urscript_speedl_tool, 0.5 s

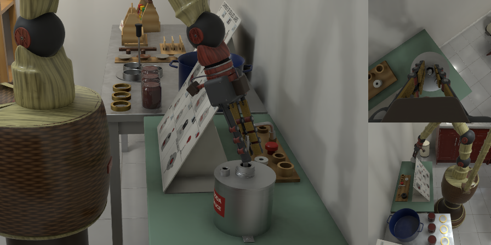R 148 524 1088, 36 92 -19, -48 0 -88, 27. Camera 1510, 0 39 92, 100 -1 0

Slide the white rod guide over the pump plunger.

speedl(in_tool([-0.014, 0.001, -0.043, 0.00, 0.00, 0.00]), a=5)
rq_move(198)
